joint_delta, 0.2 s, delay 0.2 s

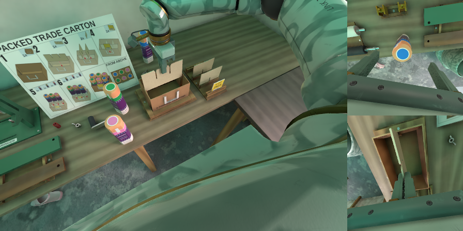R joints 96 36 -103 89 -116 93 -66, 513 -200 169, -2 0 -100, 100 1 -2, 2. L joints 66 78 -58 68 119 -111 3, 414 631 208, 0 0 -100, -35 -94 0, 110. Torso joints 366. Base. Camera 114 -31 584, 42 -23 -88, -48 -88 0

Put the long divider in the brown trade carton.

R433485493468478437521498 B500500500
